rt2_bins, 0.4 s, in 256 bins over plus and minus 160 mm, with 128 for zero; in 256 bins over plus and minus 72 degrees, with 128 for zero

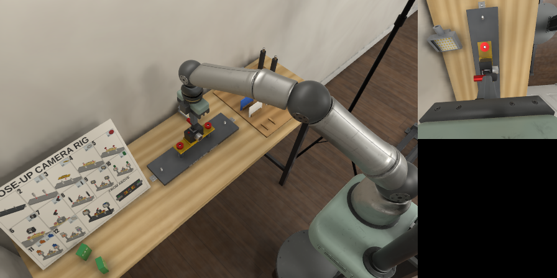R 641 237 175, 0 0 -100, -100 -1 0, 0. Base. Camera 85 679 1060, 42 -39 -82, -67 -74 1

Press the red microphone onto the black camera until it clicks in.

0 128 128 121 128 128 128 255 128 128 128
